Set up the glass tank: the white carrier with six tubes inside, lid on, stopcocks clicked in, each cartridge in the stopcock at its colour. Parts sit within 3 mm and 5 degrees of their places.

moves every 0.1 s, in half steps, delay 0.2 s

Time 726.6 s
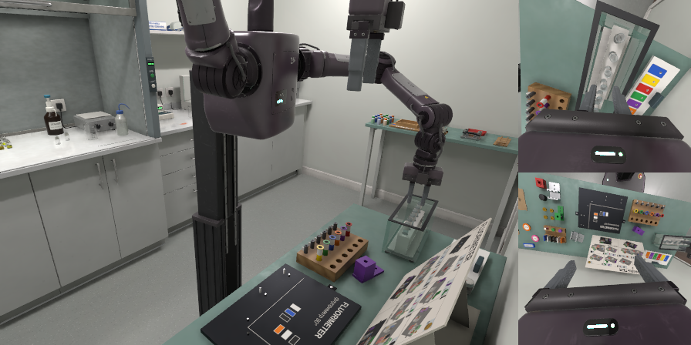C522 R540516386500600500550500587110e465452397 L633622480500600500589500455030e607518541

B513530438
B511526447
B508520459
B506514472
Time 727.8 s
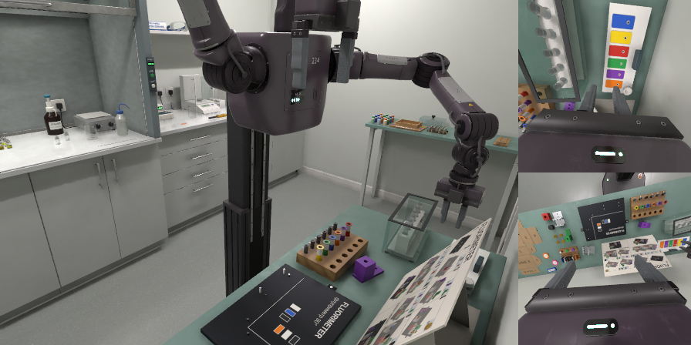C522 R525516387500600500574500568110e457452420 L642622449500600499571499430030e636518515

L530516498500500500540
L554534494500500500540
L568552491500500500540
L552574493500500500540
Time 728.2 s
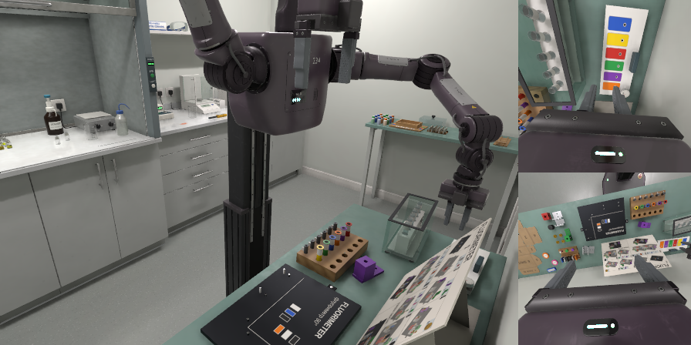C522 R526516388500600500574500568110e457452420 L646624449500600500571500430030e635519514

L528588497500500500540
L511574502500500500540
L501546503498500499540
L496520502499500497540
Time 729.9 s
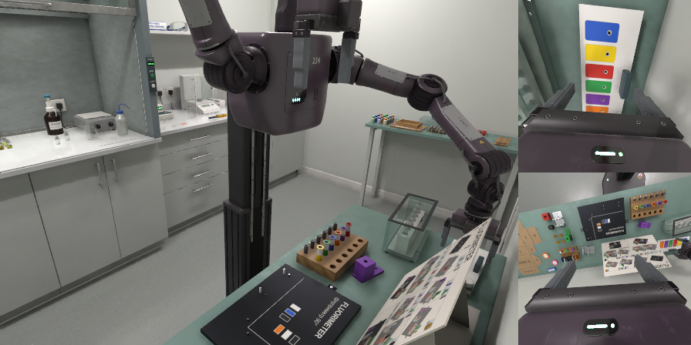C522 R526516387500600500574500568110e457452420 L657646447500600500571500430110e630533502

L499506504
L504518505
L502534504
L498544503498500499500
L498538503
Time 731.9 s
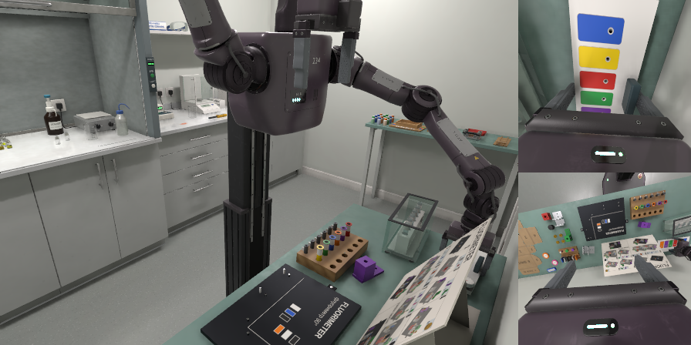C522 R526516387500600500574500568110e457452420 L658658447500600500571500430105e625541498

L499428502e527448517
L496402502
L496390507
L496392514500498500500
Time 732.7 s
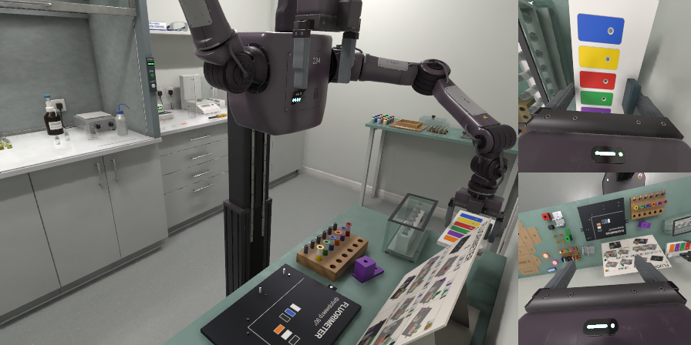C522 R526516387500600500574500568110e456452421 L657628452501600500572499431105e635521514

L489478605500490500500e497480596
L487488597500492500500
L490500570500494500500
L494508539500496500500
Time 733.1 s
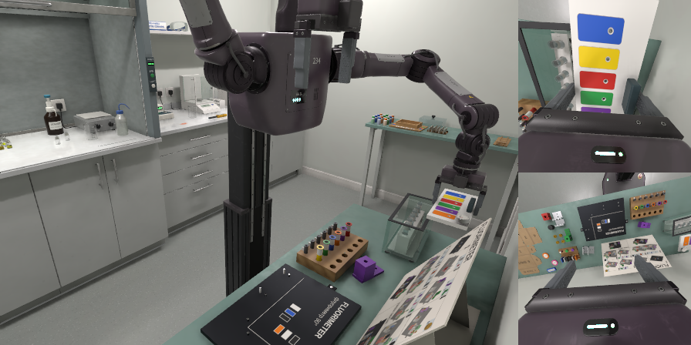C522 R526516388500600500574500568110e457452421 L655619475500600499578499437105e636515542

L497506515
hold
hold
L494496501
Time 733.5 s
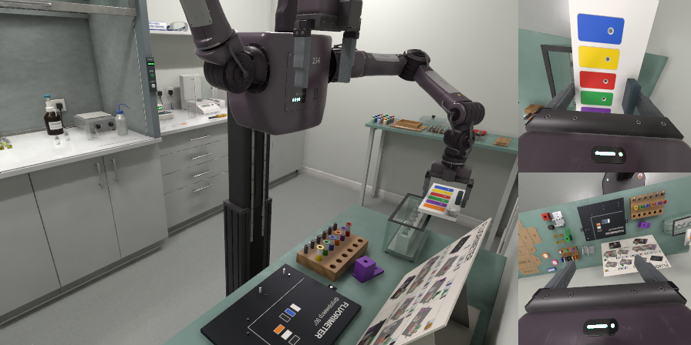C522 R526516388500600500574500568110e457452420 L655621483500600499579499439105e635516546

L493496503
L483496501
L467496500
L440496497
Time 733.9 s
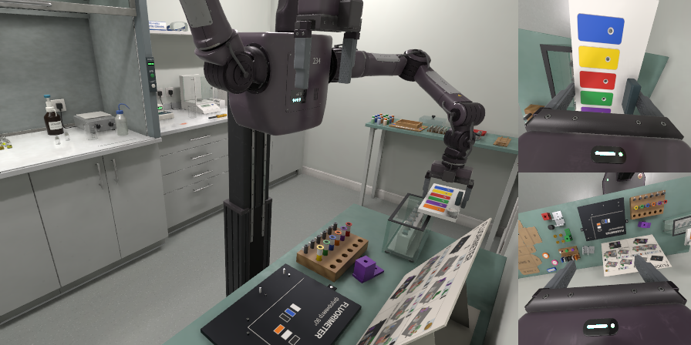C522 R526516388500600500574500568110e457452421 L654621483500600499579499439105e635516547

L418496494
L415496495
L424500496
L449510498
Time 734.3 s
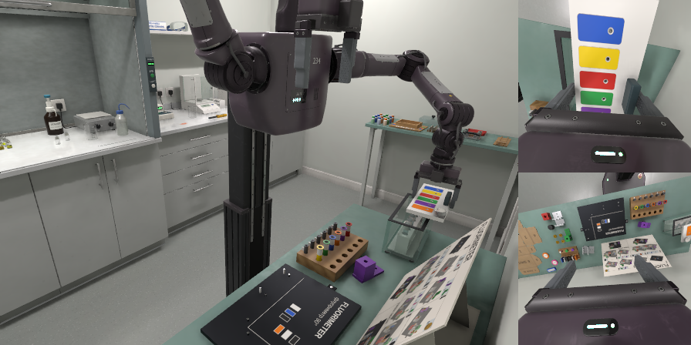C522 R526516388500600500574500568110e457452421 L640621482501600499579499439105e635516548

L474516500
L490512501
hold
L499496502500498500500
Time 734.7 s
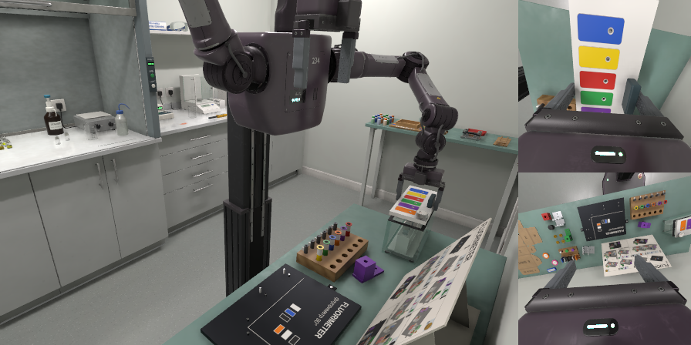C522 R526516388500600500574500568110e457452420 L631624482500600499579499439105e635518547

hold
L497494501500500500500
L497496501
L500504500
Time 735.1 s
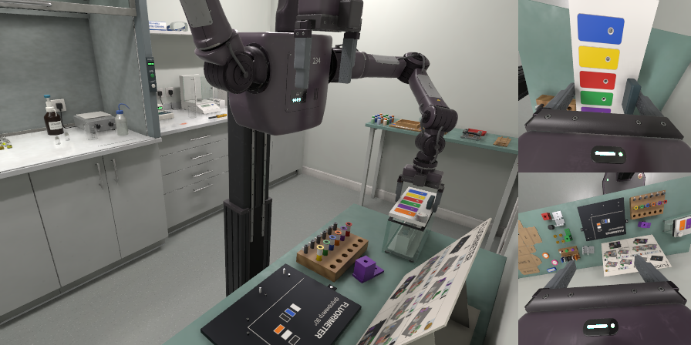C522 R526516388500600500574500568110e457452421 L631624482500600499580500440105e635518547

L500510500e503498488
L498512499
L498514499500500500510
hold
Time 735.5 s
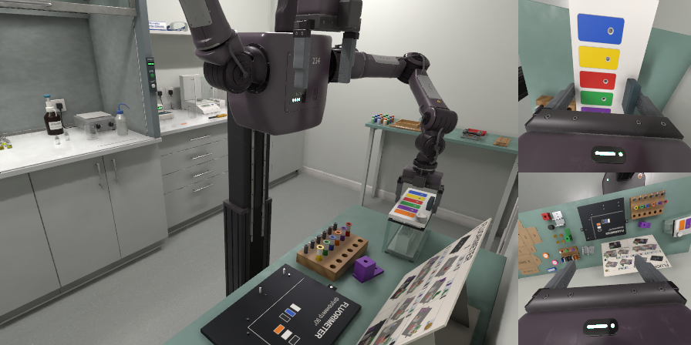C522 R526516388500600500574500568110e457452421 L631625482500600499579500439105e635518546

hold
hold
hold
hold
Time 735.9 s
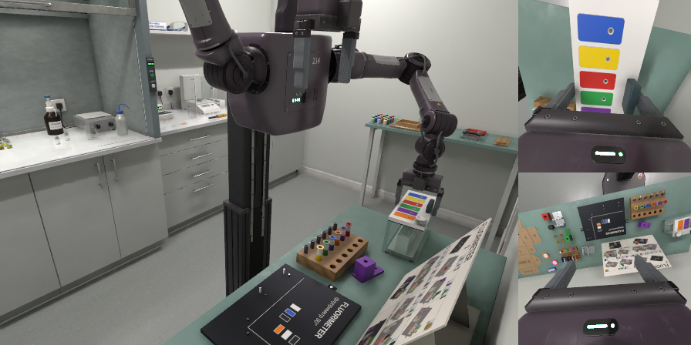C522 R526516388500600500574500568110e457452421 L631627482500600500579500439110e636519545

hold
hold
hold
L497482501
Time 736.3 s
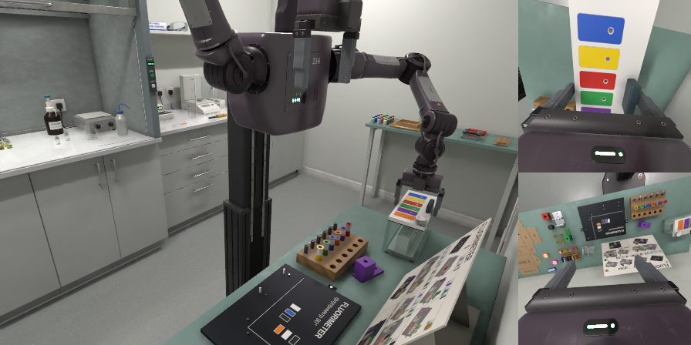C522 R526516388500600500574500568110e457452421 L631627481500600500579500439110e636519545

L497460501
L497436501
L494424498
L475438479501502498500
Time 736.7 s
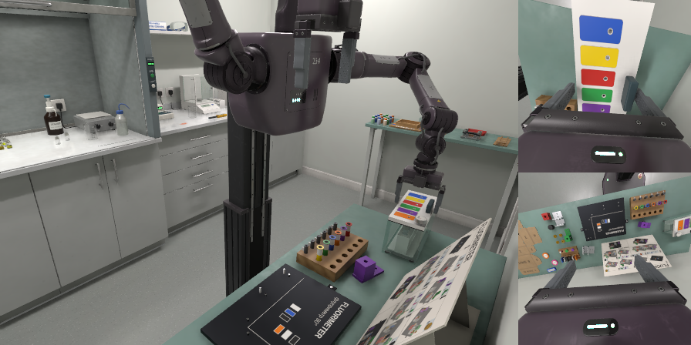C522 R526516388500600500574500568110e457452421 L631622481500600499580500439110e635516548

L456466457e510484447
L439494436500504500500
L428512424
L422524421500504500500
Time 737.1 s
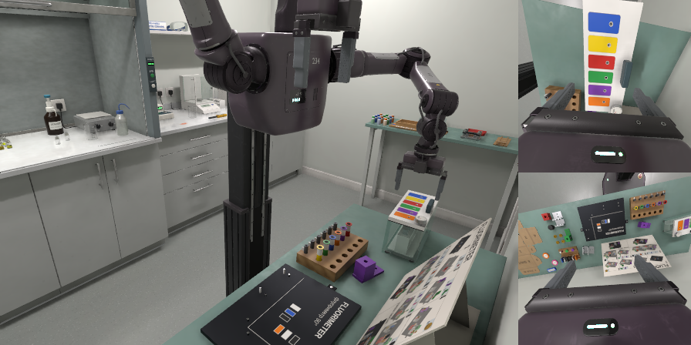C522 R526516388500600500574500568110e457452420 L625611475500600499579499438110e637513539

L424528422500504500500
L425530425500504500500e486516389
L425532428500504500500
L427536429500504500500
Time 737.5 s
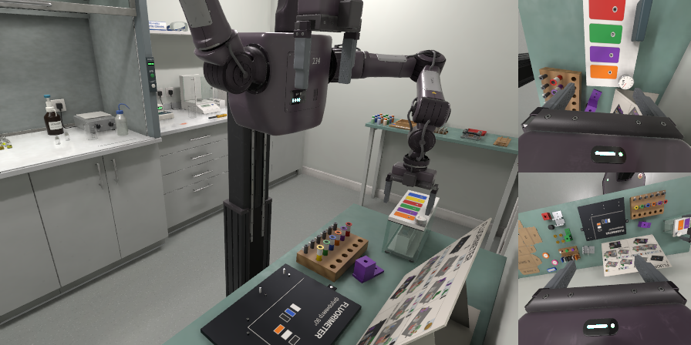C522 R526516387500600500574500568110e457452421 L609617457500600500577500436110e636517515

L428540427
L431544429498504499500
L439548436
L458542458500502500500
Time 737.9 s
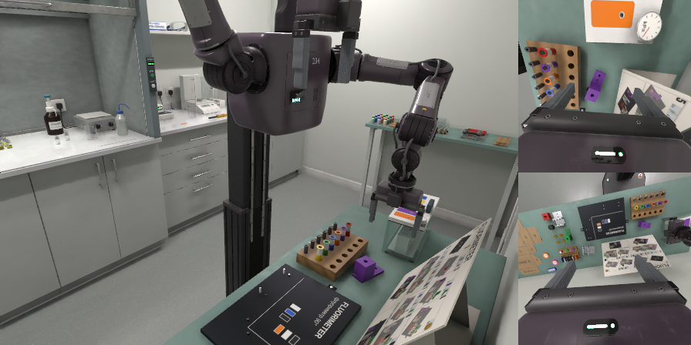C522 R526516387500600500574500568110e457452421 L593625440500600500575500434110e627525493

L479532481e475516469
L493516496
L499504502
hold
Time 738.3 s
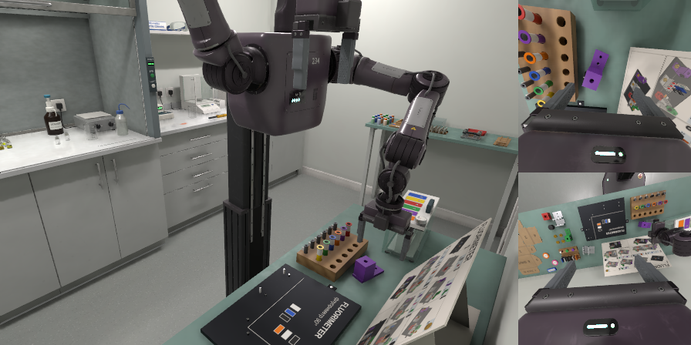C522 R525516387500600500574500568110e457452421 L585634432501600501574500433110e621529485

hold
hold
hold
L501498503
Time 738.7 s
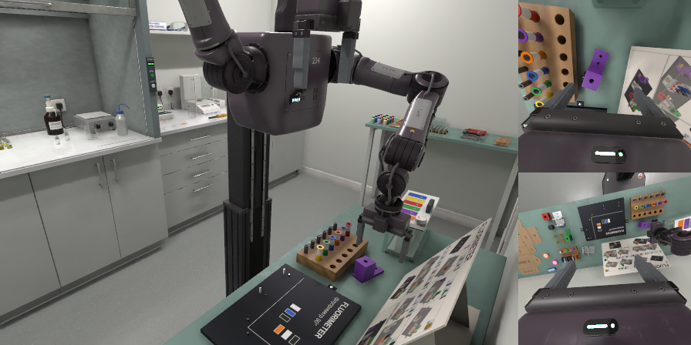C522 R526516387500600500574500568110e457452421 L585634432500600500574500433110e621529485

L502498504
hold
hold
hold
